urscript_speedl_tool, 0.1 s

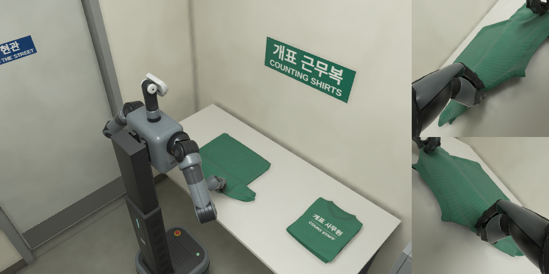R 17 1617 1364, 0 100 3, 44 -3 90, 0, tips 16 45 121, 24 56 124, 6 55 124, -13 51 121. L -184 1614 1609, 3 100 1, -95 3 -30, 0, tips 17 -44 121, 25 -58 124, 6 -58 124, -13 -53 121. Base. Camera 1668, -2 65 76, 100 4 0

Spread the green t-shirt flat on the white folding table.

speedl(in_tool([0.050, -0.080, -0.023, -0.12, -0.04, 0.06]), a=5) # right
rq_move(255) # right
set_thumb([0.000, 0.000, 0.000]) # right
set_index([0.000, 0.000, 0.000]) # right
set_middle([0.000, 0.000, 0.000]) # right
set_ring([0.000, 0.000, 0.000]) # right
speedl(in_tool([0.032, 0.097, -0.022, 0.14, 0.07, -0.09]), a=5) # left
rq_move(255) # left
set_thumb([0.000, 0.000, 0.000]) # left
set_index([0.000, 0.000, 0.000]) # left
set_middle([0.000, 0.000, 0.000]) # left
set_ring([0.000, 0.000, 0.000]) # left
set_base([0.000, 0.000, 0.00])
